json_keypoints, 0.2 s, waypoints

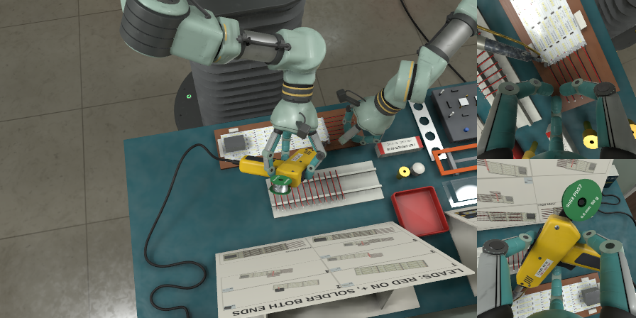R 572 16 153, 67 -19 -72, -51 -82 -26, 63, tips 0 -42 146, 33 19 146, -34 20 146. L 471 203 26, 0 -34 -94, -100 0 0, 13, tips 0 14 133, 12 -7 133, -13 -8 133. Base. Camera 859 -129 951, -38 5 -92, 18 98 -2
{"right": {"points": [491.1, 39.0, 239.2, 593.0, 50.1, 164.1, 550.1, -17.9, 142.1], "thumb": [0.0, -41.6, 146.1], "index": [33.3, 18.5, 146.4], "middle": [-33.9, 19.9, 145.7]}, "left": {"points": [471.0, 244.1, 139.0, 454.2, 203.1, 26.2, 487.2, 203.1, 26.1], "thumb": [0.0, 14.4, 132.5], "index": [12.4, -7.1, 132.5], "middle": [-12.8, -7.7, 132.8]}, "base": [0.0, 0.0, 0.000]}

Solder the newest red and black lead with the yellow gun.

{"right": {"points": [491.1, 38.5, 240.7, 589.2, 43.7, 163.7, 553.9, -12.4, 145.6], "thumb": [1.0, -12.5, 137.0], "index": [5.1, -10.4, 129.4], "middle": [-18.0, 9.1, 139.9]}, "left": {"points": [470.7, 244.2, 139.0, 454.0, 203.2, 26.2, 487.1, 203.2, 26.2], "thumb": [0.0, 14.3, 132.6], "index": [12.6, -7.1, 132.7], "middle": [-13.5, -7.5, 132.9]}}
